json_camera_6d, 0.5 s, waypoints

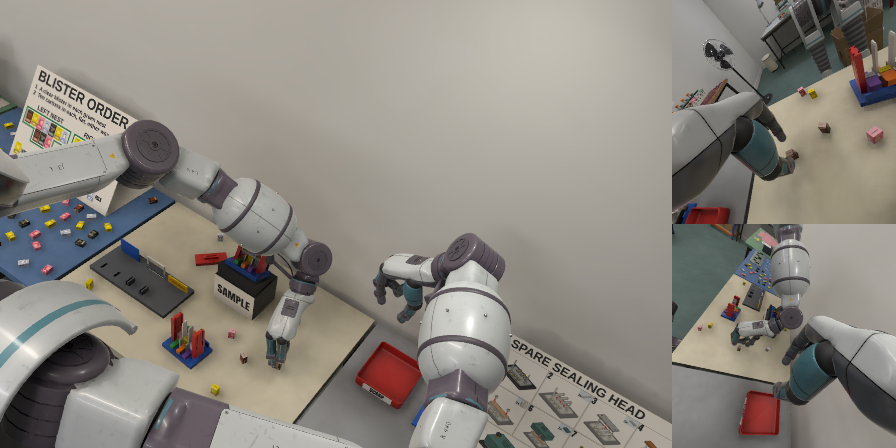R 118 171 1277, -16 73 66, -66 -58 48, 21, tips 21 29 153, 22 87 155, 9 54 93. L -137 311 1476, -12 79 60, 26 -55 79, 19, tips 21 -31 153, 23 -86 155, 8 -55 93. Base. Camera 1274, 17 -74 -66
{"right": {"position": [0.118, 0.171, 1.277], "rotation": [-0.735, 0.358, -0.576, -0.659, -0.579, 0.480], "gripper": 0.021, "thumb": [0.021, 0.029, 0.153], "index": [0.022, 0.087, 0.155], "middle": [0.009, 0.054, 0.093]}, "left": {"position": [-0.137, 0.311, 1.476], "rotation": [-0.958, -0.253, 0.137, 0.260, -0.553, 0.791], "gripper": 0.019, "thumb": [0.021, -0.031, 0.153], "index": [0.023, -0.086, 0.155], "middle": [0.008, -0.055, 0.093]}, "base": [0.000, 0.000, 0.000]}

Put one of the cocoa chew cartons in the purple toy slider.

{"right": {"position": [0.118, 0.172, 1.277], "rotation": [-0.732, 0.361, -0.578, -0.663, -0.574, 0.480], "gripper": 0.021, "thumb": [0.021, 0.029, 0.153], "index": [0.022, 0.087, 0.155], "middle": [0.009, 0.054, 0.093]}, "left": {"position": [-0.137, 0.312, 1.476], "rotation": [-0.959, -0.249, 0.137, 0.258, -0.556, 0.790], "gripper": 0.020, "thumb": [0.021, -0.031, 0.153], "index": [0.023, -0.085, 0.155], "middle": [0.008, -0.055, 0.093]}, "base": [0.000, 0.000, 0.000]}
